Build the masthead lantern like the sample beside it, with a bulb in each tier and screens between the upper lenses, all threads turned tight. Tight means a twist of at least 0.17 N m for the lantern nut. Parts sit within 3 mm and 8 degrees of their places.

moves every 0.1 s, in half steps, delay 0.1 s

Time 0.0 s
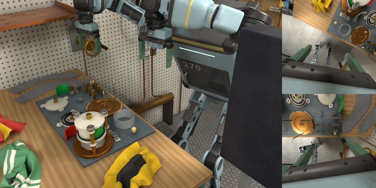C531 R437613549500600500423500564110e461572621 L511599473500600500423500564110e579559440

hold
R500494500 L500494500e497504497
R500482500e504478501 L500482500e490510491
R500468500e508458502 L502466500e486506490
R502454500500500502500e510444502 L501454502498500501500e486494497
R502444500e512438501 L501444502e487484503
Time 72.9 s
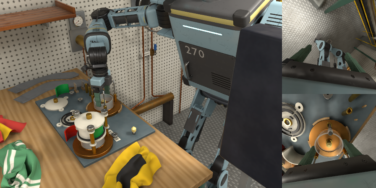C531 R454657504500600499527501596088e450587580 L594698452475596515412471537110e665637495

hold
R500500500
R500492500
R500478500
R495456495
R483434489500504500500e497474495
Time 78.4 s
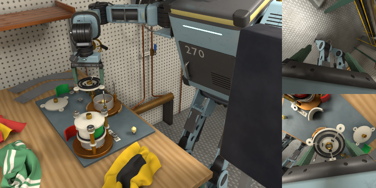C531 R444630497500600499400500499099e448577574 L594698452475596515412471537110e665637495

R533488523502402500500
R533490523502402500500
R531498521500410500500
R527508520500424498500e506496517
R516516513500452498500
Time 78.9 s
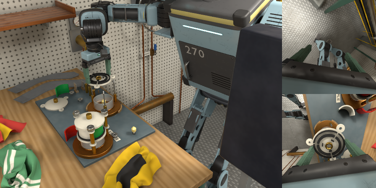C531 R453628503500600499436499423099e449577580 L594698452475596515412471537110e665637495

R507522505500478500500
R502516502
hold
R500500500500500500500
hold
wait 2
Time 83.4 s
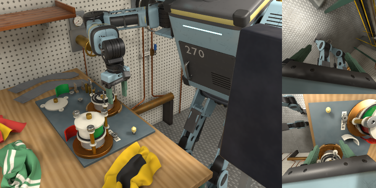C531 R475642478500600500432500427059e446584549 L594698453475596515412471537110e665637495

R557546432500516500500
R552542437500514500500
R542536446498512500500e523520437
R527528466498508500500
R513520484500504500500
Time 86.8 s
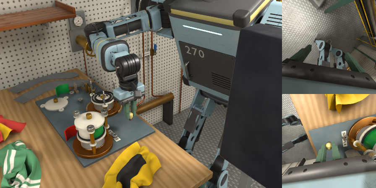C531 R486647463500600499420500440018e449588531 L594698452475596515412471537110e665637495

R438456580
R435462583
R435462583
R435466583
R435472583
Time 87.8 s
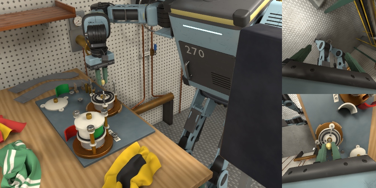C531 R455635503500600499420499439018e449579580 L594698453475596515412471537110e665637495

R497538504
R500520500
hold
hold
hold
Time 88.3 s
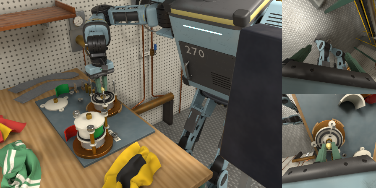C531 R454644504500600499420499440018e450582581 L594698452475596515412471537110e665637495

hold
R500500500
R498504500
R498508502
R500510502
R500508500
R500508500
R500510500
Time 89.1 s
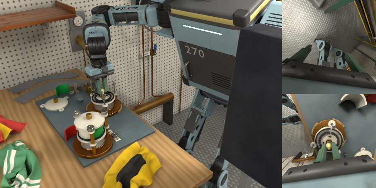C531 R454646504500600499420499440018e450583581 L594698453475596515412471537110e665637495

R500508500
R500506500
R500506500
hold
hold
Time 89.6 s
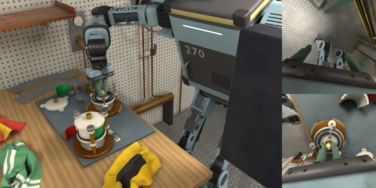C531 R454648505500600499420500440018e450584581 L594698452475596515412471537110e665637495

hold
R500500500502498500510
hold
R500500500500500500500
R500500500
R500492500
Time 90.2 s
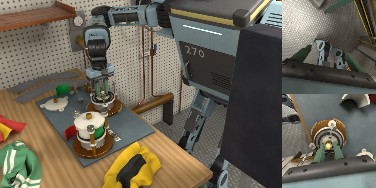C531 R454648504500600500421500439028e450584581 L594698452475596515412471537110e665637495

R500476500
R497450506
R492424515
R480426538
R465454570
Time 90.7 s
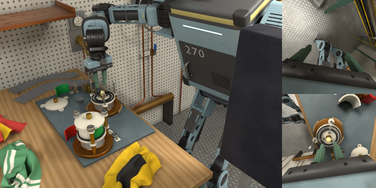C531 R452636507500600500421499439028e450581583 L594698452475596515412471537110e665637495

R454490590
R451518598
R451534596500500500489
R452538594
R451538596
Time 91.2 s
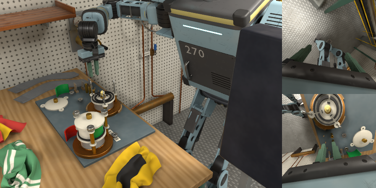C531 R441637531500600499421500439017e461577603 L594698453475596515412471537110e665637495

R451536596
R454538590
R462542579e528498530
R473542557e515504518
R486536528
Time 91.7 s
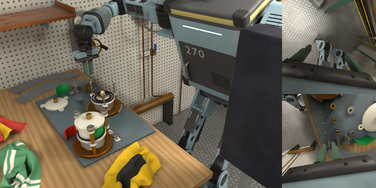C531 R429648554500600499421500439017e472575615 L594698453475596515412471537110e665637495

R495524509
hold
hold
hold
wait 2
R500514498
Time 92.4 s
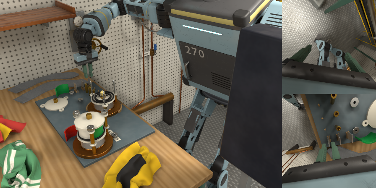C531 R428652556500600499421499439017e472575616 L594698452475596515412471537110e665637495

R502528500500502500500
R502532500
R500528500
R500516500
hold
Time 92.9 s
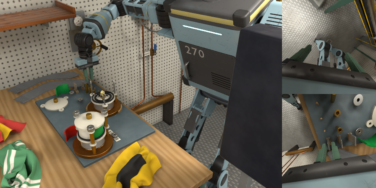C531 R428658556500600499420499440017e471576615 L594698453475596515412471537110e665637495

R500500500
R500500500500500500483
hold
hold
hold
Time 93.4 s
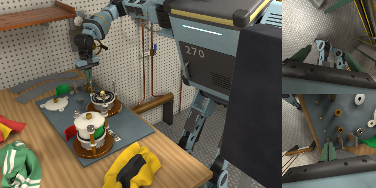C531 R428659556500600499420499440002e471576615 L594698452475596515412471537110e665637495

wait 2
R500484500
R500464498
R505440482500496500500
R511426463500490500500
R521426438500484500500
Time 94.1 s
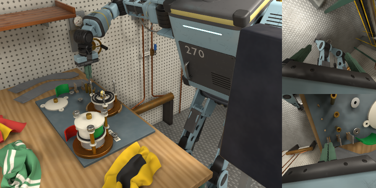C531 R429652555500600499421499439002e472575615 L594698453475596515412471537110e665637495

R530436418500480498500
R534442408500478498500
R534442406500478500500
R534442408500478500500
R534442408500478500500e452496430
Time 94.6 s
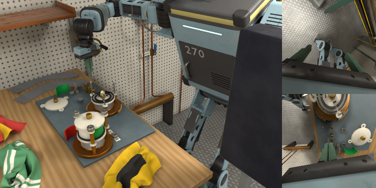C531 R436634534500600499433499426002e463576606 L594698452475596515412471537110e665637495

R534446408500476500500
R534456410500478500500
R526502433500484498500
R516548458500490498500
R507574483498494500500
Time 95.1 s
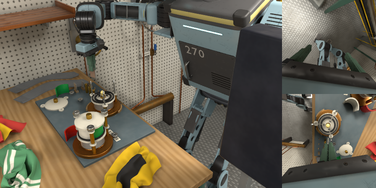C531 R445624511500600500449500414002e452576588 L594698452475596515412471537110e665637495

R503576496
R500560500
R500538500
R500518500
R500506500
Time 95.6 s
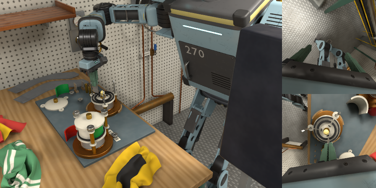C531 R446640509500600499451500413002e452581586 L594698453475596515412471537110e665637495

hold
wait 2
R500502500
R500504502
R500508502
R500508502
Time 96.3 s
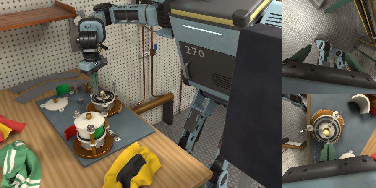C531 R446641509500600499451499413002e452581586 L594698452475596515412471537110e665637495

R500510500
R500510500
R500508500
R500506500
R500506500
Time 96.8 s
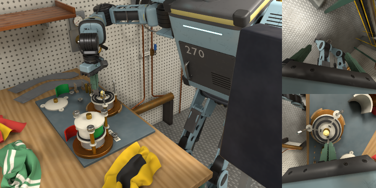C531 R446643509500600499451499413002e452582586 L594698452475596515412471537110e665637495

hold
R498500500
hold
R500500500
hold
hold
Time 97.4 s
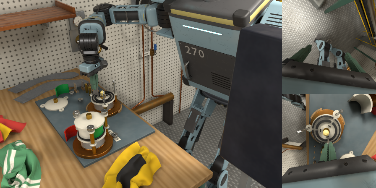C531 R445643509500600499451499413002e452582586 L594698453475596515412471537110e665637495

hold
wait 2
R500496500
R502492498
R502492498
hold
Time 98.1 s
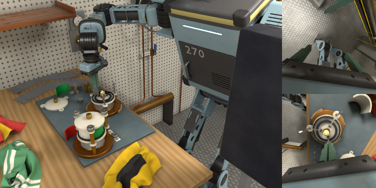C531 R446642509500600499451499413002e452582586 L594698452475596515412471537110e665637495

R500502500
R500506500
R500508500
R500508500
R500508500
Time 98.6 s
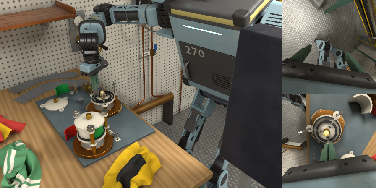C531 R446643509500600499451499413002e452582586 L594698452475596515412471537110e665637495

hold
hold
R500500500
hold
hold
hold
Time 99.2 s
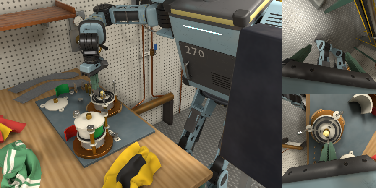C531 R446643509500600499451499413002e452582586 L594698452475596515412471537110e665637495

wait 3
R500496502
R500494502
R500492500
hold
R498500500
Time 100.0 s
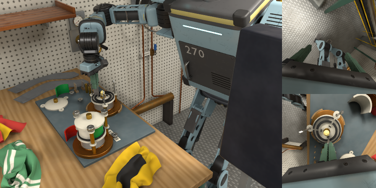C531 R446642509500600499451499413002e452582586 L594698452475596515412471537110e665637495

R498504500
R500508500
R500508500
R500508500
R500506500
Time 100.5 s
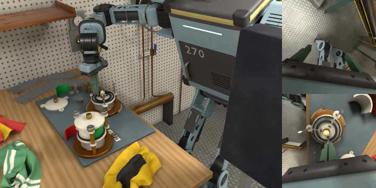C531 R446643509500600499451499413002e452582586 L594698452475596515412471537110e665637495

hold
hold
R498500500
hold
hold
hold
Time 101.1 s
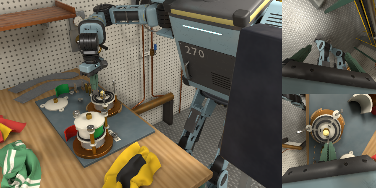C531 R445643509500600499451499413002e452582586 L594698453475596515412471537110e665637495

R502500500500500500510
hold
hold
R500494500
R500484500
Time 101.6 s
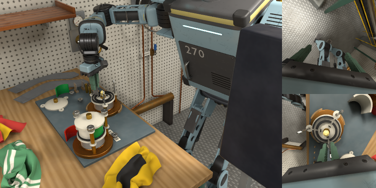C531 R446643509500600499451499413012e452582586 L594698452475596515412471537110e665637495

R500460502500502500500
R497432504
R485438522500506500500
R468472552500514500500
R455508574500522500500
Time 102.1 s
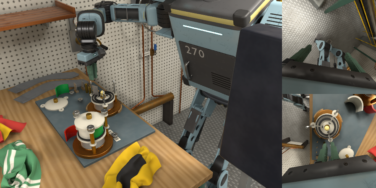C531 R444631512500600499448499415012e452579588 L594698452475596515412471537110e665637495

R452532580500522500505
R452546578500522500500
R452548578502522500500
R450546578502522500500
R450546578500522500500
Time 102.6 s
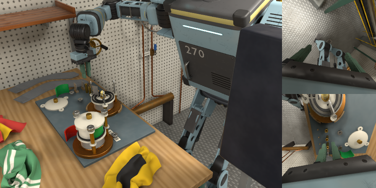C531 R431641533500600500431500427017e461578603 L594698452475596515412471537110e665637495

R455544572500520500500
R460540565500518500500
R473532547500514500500
R484524524500508502500
R495514509
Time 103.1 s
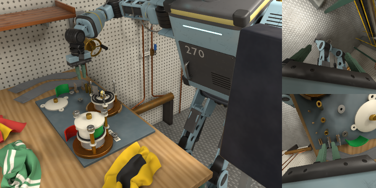C531 R421651549501600499420500439017e466577609 L594698453475596515412471537110e665637495

hold
hold
hold
hold
R500514500
R500528500
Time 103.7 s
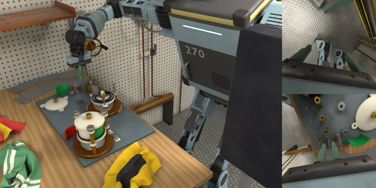C531 R421652550500600499420499440017e466577609 L594698452475596515412471537110e665637495

R500534502
R498528500500498500500
R500516500
hold
hold
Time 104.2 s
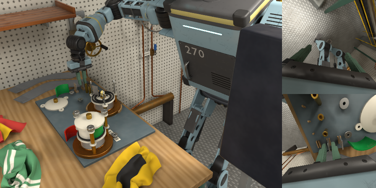C531 R420659550500600499421499439017e465578608 L594698452475596515412471537110e665637495

R500500500500500500483
hold
hold
hold
hold
hold
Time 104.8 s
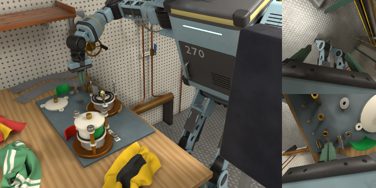C531 R420659550500600499421499439002e465578608 L594698452475596515412471537110e665637495

R500486500
R500466498500502500500
R505438493500508500500
R514420486500516500500
R533422468500536500500
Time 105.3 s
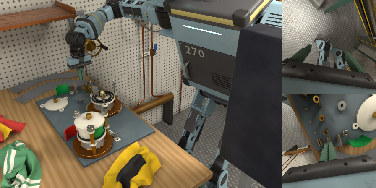C531 R421652550500600499419499441002e466577609 L594698453475596515412471537110e665637495

R554438449500556498500
R564462435500570498500
R569486431500576498500
R571498432500578500500
R571502432500578500500e471510463
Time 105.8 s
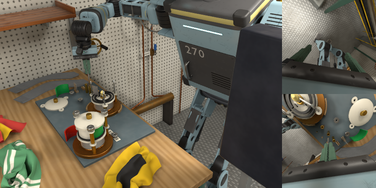C531 R435638536500600500401500488002e464577607 L594698452475596515412471537110e665637495

R573502430498578500500e470506457
R571502430498580500500
R570504434498578498500
R566504437500572498500
R554504449500560500500
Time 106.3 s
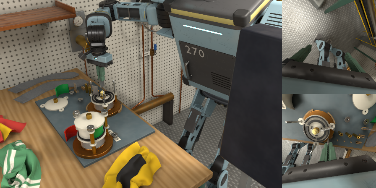C531 R454639518500600499418500557002e456580595 L594698452475596515412471537110e665637495

R533510468500538500500
R514512486498518500500
hold
hold
hold
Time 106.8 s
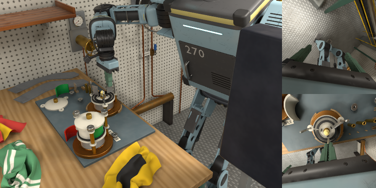C531 R461641510499600499439500579002e452582587 L594698453475596515412471537110e665637495

R500500500
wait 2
R500502500
R500504500
R500506500
R500508500
R500510500
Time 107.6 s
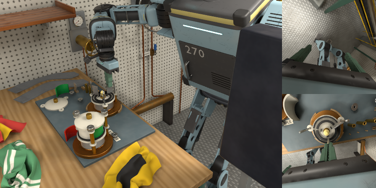C531 R461642510499600499439500579002e452583587 L594698452475596515412471537110e665637495

R500510500
R500510500
R500508500
hold
hold
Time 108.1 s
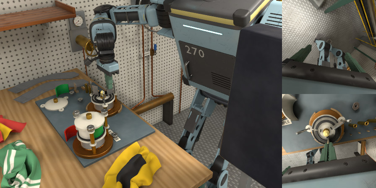C531 R461644510499600499439500579002e452584587 L594698452475596515412471537110e665637495

R500502500502500500510
hold
R500500500500500500500
hold
hold
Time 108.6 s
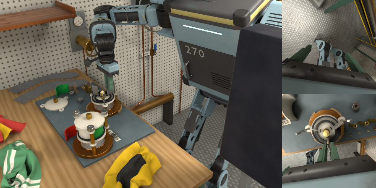C531 R461644510499600500439500579012e452584587 L594698452475596515412471537110e665637495

R500488500
R500474500
R493448503500494500500
R484432510500486500500
R460452526500464500500
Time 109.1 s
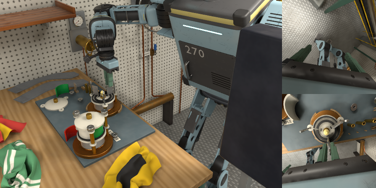C531 R461638511499600500437500578012e452582587 L594698452475596515412471537110e665637495

R433488545500440500500
R417514556500426498500
R415522558500422500505
R417524558500422500500
R419524557502424502500
